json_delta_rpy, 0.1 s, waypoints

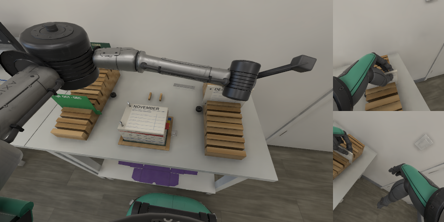R 404 -404 258, 1 1 -100, 100 0 1, 96, tips 15 -12 123, 21 106 124, 4 106 125, -13 107 122, -28 104 102. L 498 -193 142, 18 -47 -86, -98 -9 -15, 2, tips 15 -37 124, 24 -54 125, 6 -55 125, -10 -40 60, -21 -40 54. Base. Head 8 45. Camera 144 11 464, 59 10 -80, 14 -99 -2

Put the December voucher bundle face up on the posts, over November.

{"right": {"position": {"x": -0.6, "y": 0.4, "z": 0.6}, "thumb": {"thumb_x": -0.1, "thumb_y": 0.0, "thumb_z": 0.0}}, "left": {"position": {"x": -0.9, "y": 0.1, "z": 0.8}, "rotation": {"roll": 0.0, "pitch": 0.1, "yaw": -0.5}, "grip": 0.00, "thumb": {"thumb_x": 1.3, "thumb_y": -11.8, "thumb_z": -4.3}, "index": {"index_x": -1.9, "index_y": 7.1, "index_z": -2.9}, "middle": {"middle_x": -0.4, "middle_y": 6.9, "middle_z": -3.2}, "ring": {"ring_x": -0.1, "ring_y": -0.1, "ring_z": -1.4}, "little": {"little_x": 0.2, "little_y": 0.1, "little_z": -0.7}}, "base": {"forward": -0.1, "left": -0.1, "turn_left": 0.0}, "head": {"pan": 0.1, "tilt": 0.0}}
